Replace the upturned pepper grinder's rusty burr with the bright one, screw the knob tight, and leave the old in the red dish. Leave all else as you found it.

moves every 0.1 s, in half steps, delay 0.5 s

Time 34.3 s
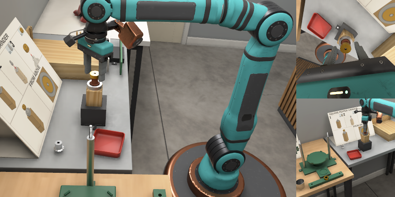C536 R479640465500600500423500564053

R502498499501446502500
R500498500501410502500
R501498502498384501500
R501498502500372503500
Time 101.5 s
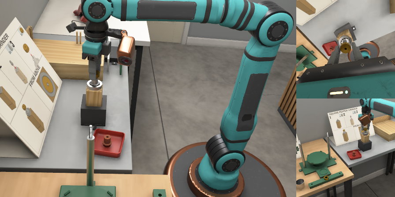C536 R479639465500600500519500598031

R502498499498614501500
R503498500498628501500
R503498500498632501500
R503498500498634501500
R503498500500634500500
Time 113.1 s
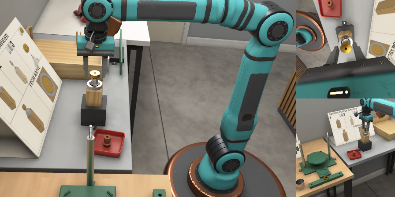C536 R480640465500600500403500474043

R502498499500366500500
R503498500500366500500
R503498500498366501500
R503496500498366501500
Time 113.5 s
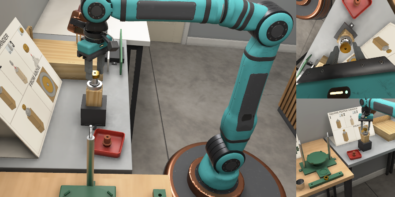C536 R479640465500600500455500411043

R501496502498366501500
R501498502500366500500
R501498502500366500500
R503498500500366500500
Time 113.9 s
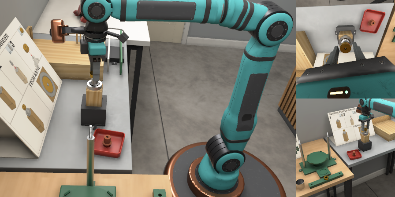C536 R479640465500600500545500411043

R502498499500366500500
R503498500500366500500
R503498500499366498500
R503498500499368498500
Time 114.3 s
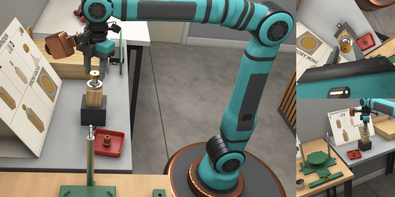C536 R479640465500600500596500473043

R501498502500376500500
R500498500500392500500
R503498500502430499500
R503498500502468499500
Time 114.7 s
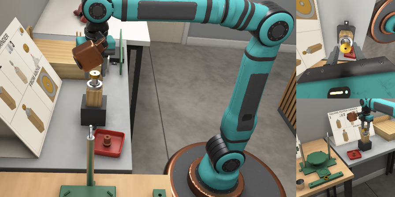C536 R479640465499600500584501554043

hold
R503496500500500500500
hold
R500498500500500500460
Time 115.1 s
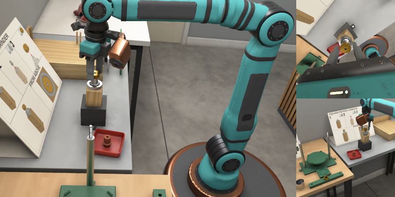C536 R479640465500600499526501597043

R500498500500500500460
R500498500500500500460
R503498500500500500490
R503498500500506500490
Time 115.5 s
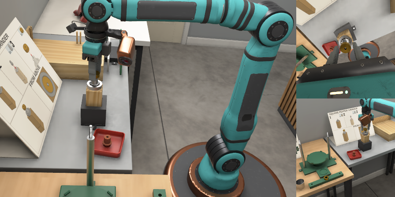C536 R480640465500600500519500598043

R503498500500536500490
R503498500500572500500
R503498500500604500500
R503498500500622500500
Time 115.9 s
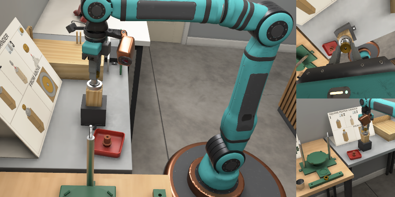C536 R479640465500600500519500598031

R503498500500632500500
R503498500500634500500
R503498500500634500500
R503498500500634500500
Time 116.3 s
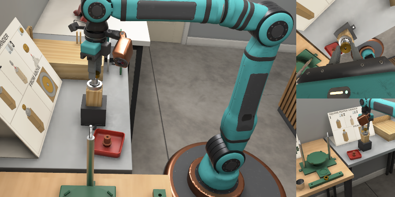C536 R479640465500600500544500590031

R503498500500634500500
R503498500500634500500
R503498500500634500500
R503498500500634500500
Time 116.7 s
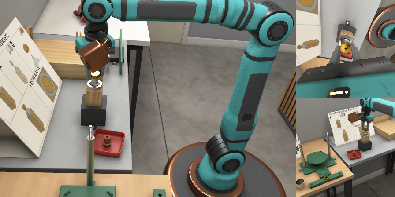C536 R479640465500600500592500540031

R503498500500634500500
R503498500500634500500
R503498500500636500500
R503498500500636500500
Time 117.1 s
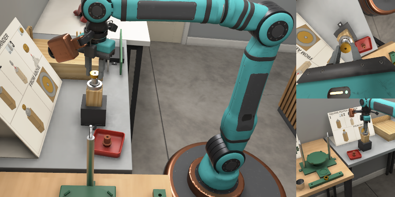C536 R479640465500600500591500459031

R503498500500634500500
R503498500500634500500
R502498499500634500500
R502498499499634498500
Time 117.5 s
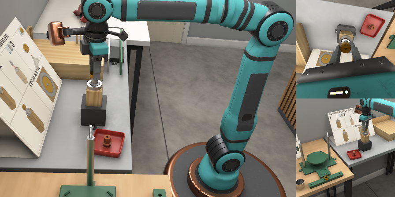C536 R479640465500600500521500402031

R502498499499634498500
R503498500500634500500
R503498500500634500500
R503498500498632501500
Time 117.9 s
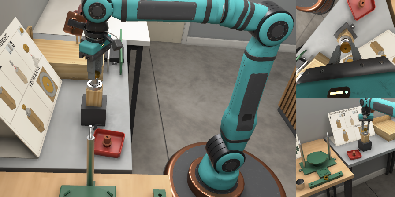C536 R479640465500600500441500419031

R500498500500624500500
R500498500500608500500
R500498500500570500500
R503498500498534501500
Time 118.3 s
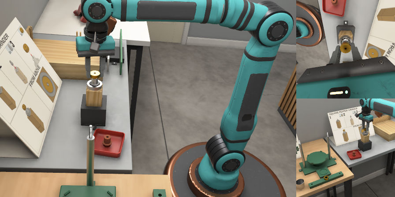C536 R479640465500600500401500489031

hold
hold
hold
R502498499500500500512
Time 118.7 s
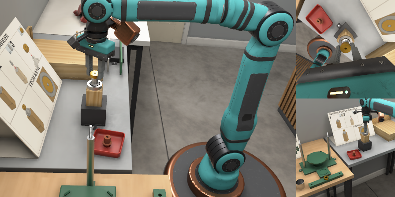C536 R479640465500600500416500553031

hold
hold
hold
R501498502498480501500
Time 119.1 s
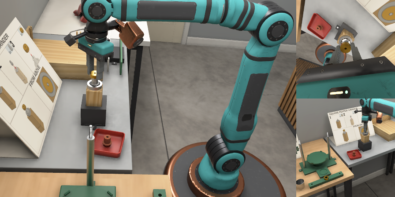C536 R480640465500600500424500565031

R501498502498446501500
R501498502500410500500
R503498500500384500500
R503498500501372502500
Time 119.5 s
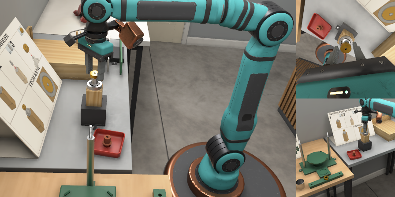C536 R479640465500600500424500566043

R503498500501366502500
R503498500501366502500
R502498499500366500500
R502498499500366500500
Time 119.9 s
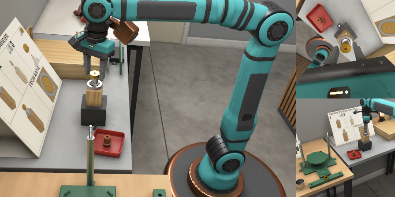C536 R479640465500600500406500535043

R503498500500366503500
R503498500500366503500
R503496500498366501500
R501496502500366500500
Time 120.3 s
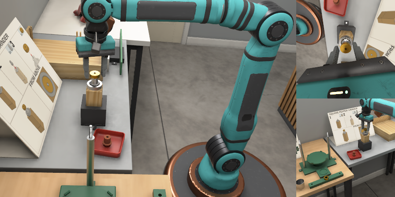C536 R479640465500600500411500455043

R501498502500366500500
R501498502498366501500
R503498500498366501500
R503498500498366501500
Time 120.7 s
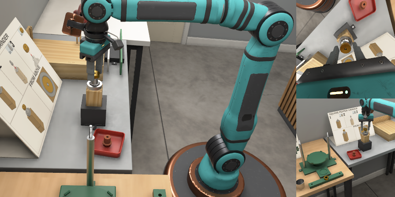C536 R480640465500600500484500401043

R503498500498366501500
R503498500500366500500
R501498502500366500500
R503498500500366500500
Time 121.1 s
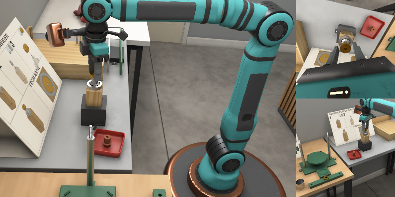C536 R479640465500600500554500416043

R500498500500366500500
R502498499500366500500
R500498500500364500500
R503498500500370500500
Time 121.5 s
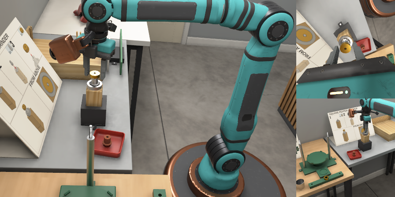C536 R480640465500600500599500484043

R503496500502382499500
R503496500502412499500
R501498502502450499500
R501498502
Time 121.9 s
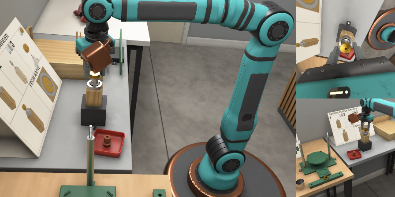C536 R479640465499600500571501570043

hold
hold
hold
R503498500500500500460
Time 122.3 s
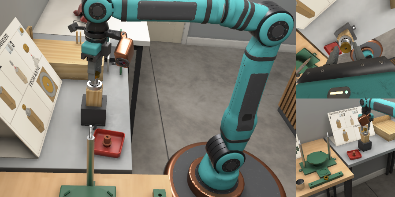C536 R479640465500600500520500598043

R503498500500500500460
R503498500500500500460
R503498500500500500490
R503498500500520500490
R503498500500554500490
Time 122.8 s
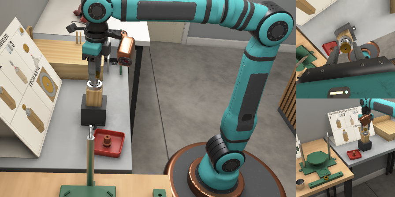C536 R479640465500600500519500598042

R502498499500590500500
R502498499500614500500
R503498500498628501500
R503498500498634501500
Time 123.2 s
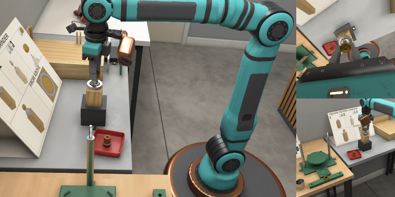C536 R479640465500600500521500598031

R503498500498634501500
R503498500500634500500
R503498500498634501500
R503498500498634501500
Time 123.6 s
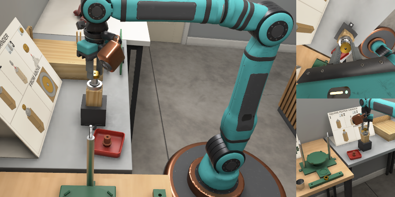C536 R479640465500600501568500574031

R503498500500634500500
R503498500500634500500
R503498500500634500500
R503498500500634500500
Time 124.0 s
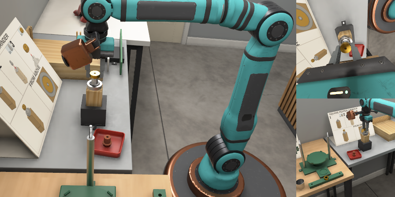C536 R479640465500600500599500489031

R503498500500634500500
R503498500500636500500
R502498499500636500500
R502498499500634500500
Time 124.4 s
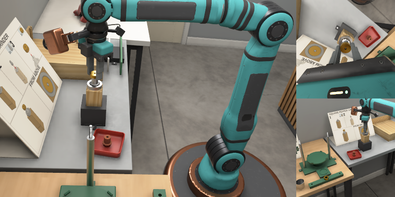C536 R479640465500600500567500425031

R502498499500634500500
R503498500500634500500
R503498500500634500500
R503498500500634500500
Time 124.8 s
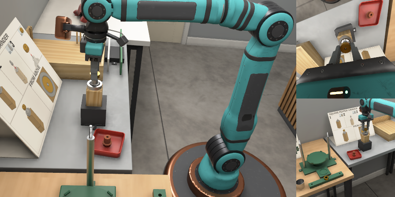C536 R479640465500600500489500401031

R502498499499634498500
R502500499499634498500
R502498499499630498500
R503498500500620500500
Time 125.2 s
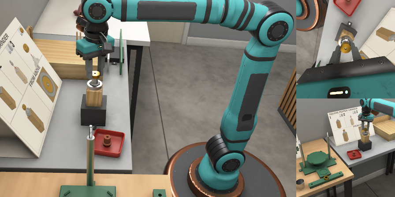C536 R480640465500600500413500450031

R503498500500592500500
R503498500499554498490
R503498500499522498490
R503498500500504500490
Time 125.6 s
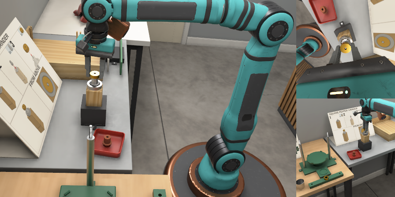C536 R479640465500600500402500520031

hold
R503498500500500500500
hold
hold
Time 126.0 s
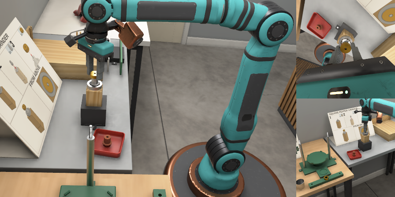C536 R479640465500600500424500565032

R503498500500500500540
R503498500500500500540
R503498500500500500536
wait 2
R500498500
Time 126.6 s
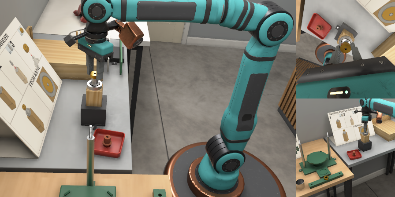C536 R479640465500600500424500565032

R500486500
R501466502
R508442501
R518422504
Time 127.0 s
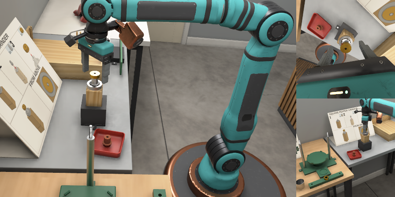C536 R480640465500600500424500565080

R532412505
R549414507
R555426508
R549444507
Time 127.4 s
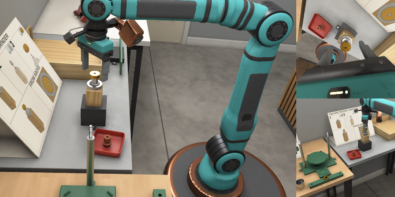C536 R479637465500600500424500565080

R532464505
R518482504
hold
hold
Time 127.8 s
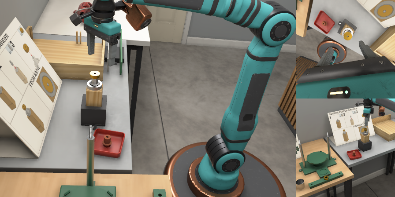C536 R487621466500600500424500565080

hold
hold
hold
hold
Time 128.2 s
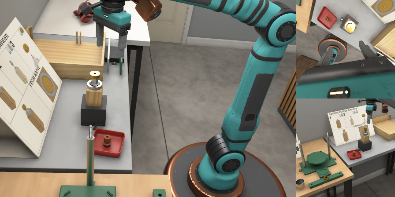C536 R491617467500600500424500565080

hold
hold
hold
hold
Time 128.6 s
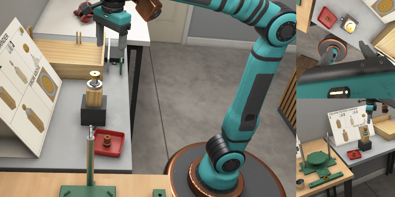C536 R491617467500600500424500565080

hold
hold
hold
hold
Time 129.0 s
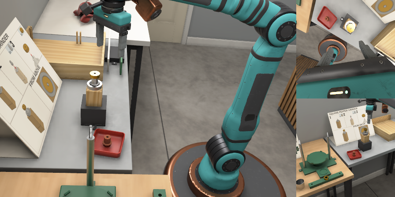C536 R491617467500600500424500565080

done
